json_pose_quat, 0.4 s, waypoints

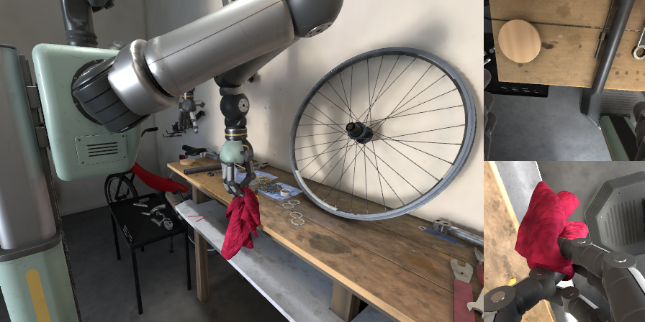R 358 -208 133, 1 -7 -100, -98 19 -3, 0, tips 0 -6 143, 23 -4 143, 0 12 149, -23 -16 138. L 521 451 214, 0 0 -100, 0 -100 0, 126, tips 0 76 145, 23 -74 147, 0 -74 147, -23 -74 147. Camera -23 -734 404, 57 77 -27, 80 -59 1
{"right": {"position": [0.358, -0.208, 0.133], "rotation": [0.016, 0.636, -0.771, 0.030], "gripper": 0.000, "thumb": [0.000, -0.006, 0.143], "index": [0.023, -0.004, 0.143], "middle": [0.000, 0.012, 0.149], "ring": [-0.023, -0.016, 0.138]}, "left": {"position": [0.521, 0.451, 0.214], "rotation": [0.000, 1.000, -0.001, 0.001], "gripper": 0.126, "thumb": [0.000, 0.076, 0.145], "index": [0.023, -0.074, 0.147], "middle": [0.000, -0.074, 0.147], "ring": [-0.023, -0.074, 0.147]}}

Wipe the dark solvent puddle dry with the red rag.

{"right": {"position": [0.358, -0.319, 0.103], "rotation": [0.043, 0.651, -0.756, 0.053], "thumb": [0.000, 0.020, 0.126], "index": [0.023, -0.012, 0.138], "middle": [0.000, -0.015, 0.137]}, "left": {"position": [0.521, 0.450, 0.214], "rotation": [-0.002, 1.000, -0.001, 0.001]}}
